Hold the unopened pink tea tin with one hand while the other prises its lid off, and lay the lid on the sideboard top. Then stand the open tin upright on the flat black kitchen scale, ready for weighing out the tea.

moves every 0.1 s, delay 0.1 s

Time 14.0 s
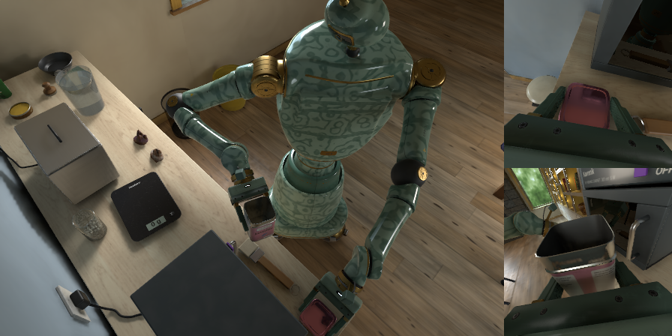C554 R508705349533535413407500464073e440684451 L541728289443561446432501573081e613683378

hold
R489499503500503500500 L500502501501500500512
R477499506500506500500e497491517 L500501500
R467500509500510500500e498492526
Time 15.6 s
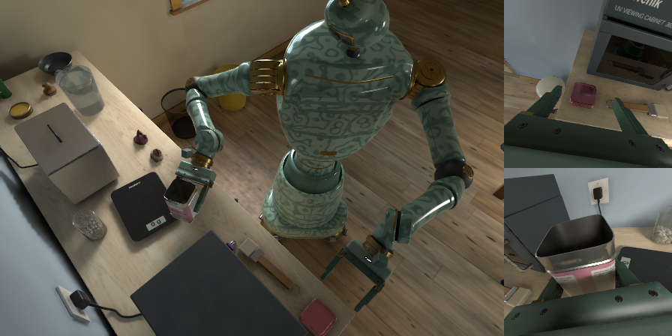C554 R446706367461535415409500541073e451692483 L554701301442561446431500573093e643680374

R451503516499516500500
R453504516500512500500 L500499501500501500500
R455504515500508500500
R459506513
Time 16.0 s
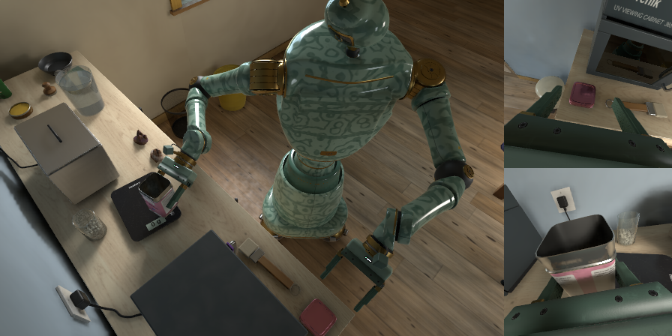C554 R426708373446535424419500558073e454694486 L554701301442562447432500573093e643680374

R464507512 L500500500
R469508510
R474509508
R482512506
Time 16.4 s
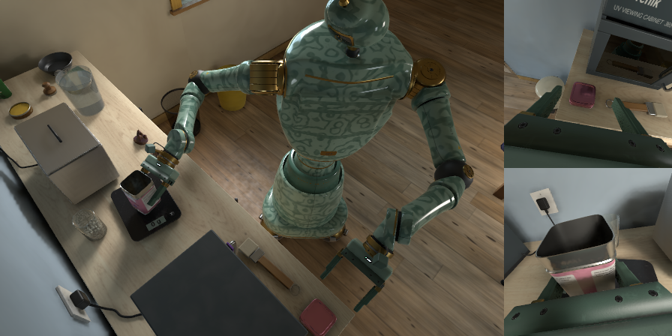C554 R412712378444535425420500560073e454690490 L554701301442562447432500573093e643680374

R488513505
R494512503
R498510502
R500505501
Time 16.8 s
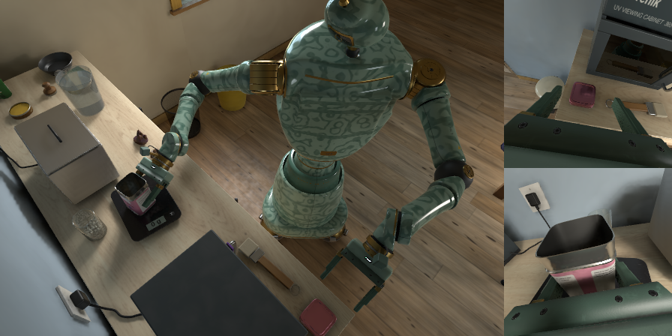C554 R407717379444535425420500560073e454691490 L554701301442562447432500573093e643680374

hold
hold
R501503501500500500537
hold
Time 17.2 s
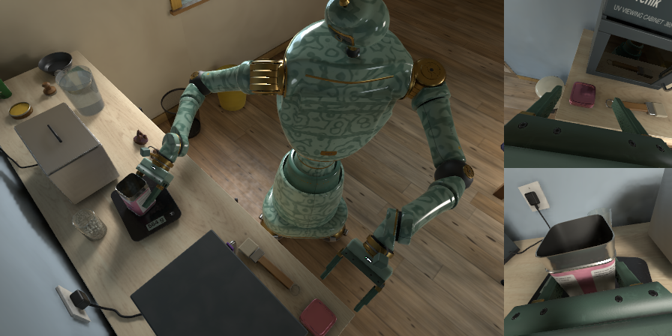C554 R407718379444535425420500560073e455691490 L554701301442562447432500573093e643680374

R500501500
R500499500
R502498502
R508494511
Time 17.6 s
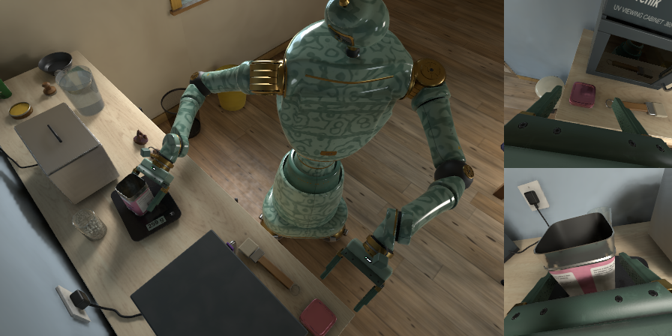C554 R407718379444535425420500560110e455692490 L554701301442562447432500573093e643680374

R516488522e514497522
R523480530 L501499501
R526474534
R525469532e522484533
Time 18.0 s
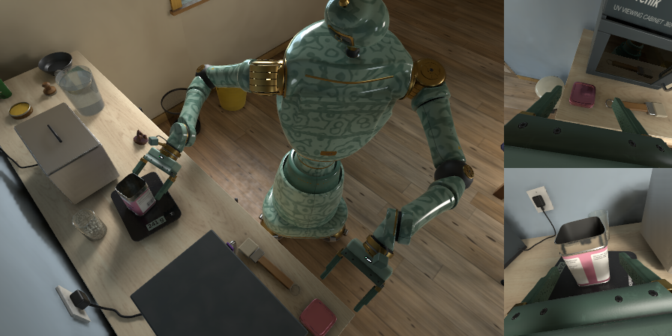C554 R414712389444535425420500560110e460690498 L554701301442562447432500573093e643680374

R522467529e525492527
R517469523e524500520
R513474517e519503512
R507484509e511502508
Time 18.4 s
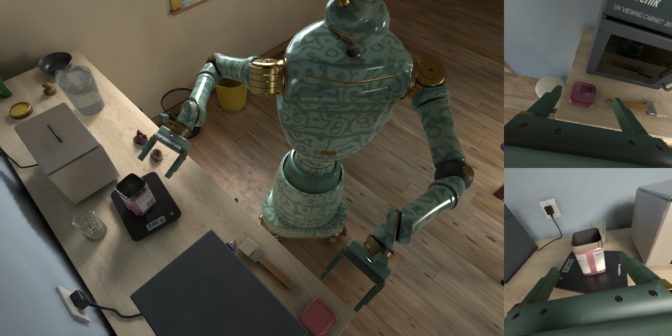C554 R423700400444535425420500560110e469686510 L554701301442562447432500573093e643680374

hold
hold
hold
hold
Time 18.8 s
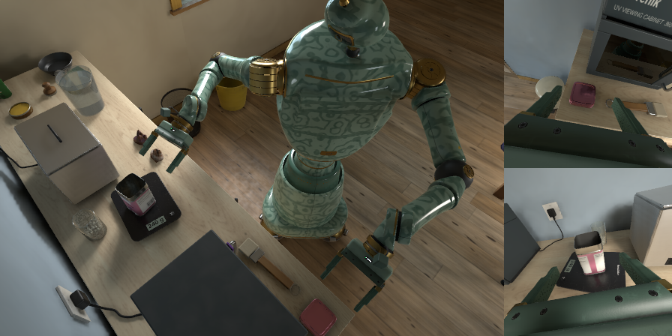C554 R424697401444535425420500560110e472686511 L554701301442562447432500573093e643680374

hold
R500500501
hold
hold
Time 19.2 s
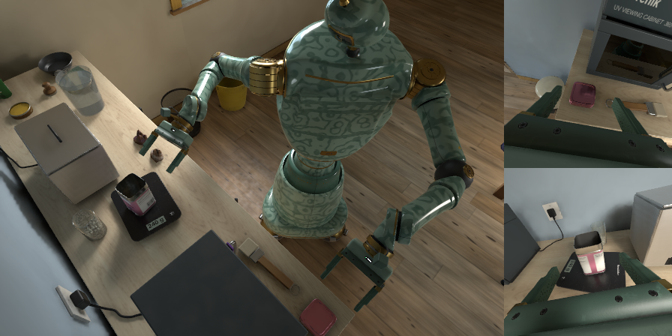C554 R424697401444535425420500560110e472687511 L554701301442562447432500573093e643680374

hold
hold
hold
hold
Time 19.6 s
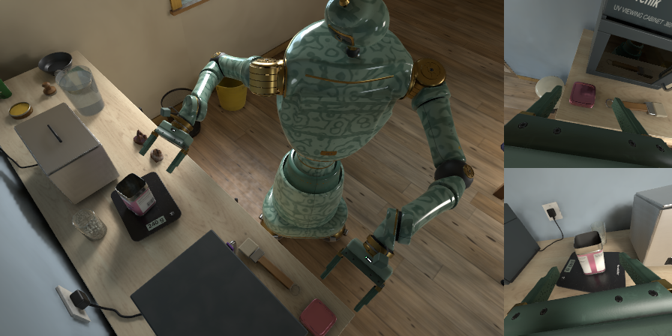C554 R424697401444535425420500560110e472686512 L554701301442562447432500573093e643680374

done
